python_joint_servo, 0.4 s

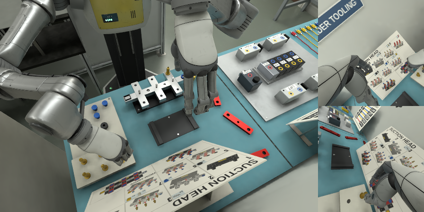R joints 68 46 -50 95 79 -68 3, 725 -102 97, 0 1 -100, 57 82 0, 18, tips 15 27 134, 16 76 135, 7 47 80, -11 44 71. L joints 85 36 -37 99 57 -112 62, 694 91 326, 0 0 -100, -100 0 0, 104, tips 9 10 133, 25 -112 135, 7 -113 135, -11 -113 131. Torso joints 629. Base. Camera 911 -21 642, -50 13 -86, 25 97 0
right.servo_j([1.190, 0.796, -0.870, 1.652, 1.382, -1.180, 0.054])
right.gripper.move(0.018)
right.move_thumb(0.015, 0.027, 0.134)
right.move_index(0.016, 0.076, 0.135)
right.move_middle(0.007, 0.047, 0.080)
right.move_ring(-0.011, 0.044, 0.071)
left.servo_j([1.479, 0.637, -0.651, 1.720, 0.993, -1.950, 1.074])
left.gripper.move(0.104)
left.move_thumb(0.009, 0.010, 0.133)
left.move_index(0.025, -0.112, 0.135)
left.move_middle(0.007, -0.113, 0.135)
left.move_ring(-0.011, -0.113, 0.131)
torso.move(0.629)
base.move(0.000, 0.000, 0.000)

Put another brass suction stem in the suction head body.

right.servo_j([1.176, 0.790, -0.875, 1.622, 1.374, -1.164, 0.020])
right.gripper.move(0.019)
right.move_thumb(0.014, 0.027, 0.134)
right.move_index(0.016, 0.075, 0.135)
right.move_middle(0.006, 0.048, 0.080)
right.move_ring(-0.011, 0.043, 0.071)
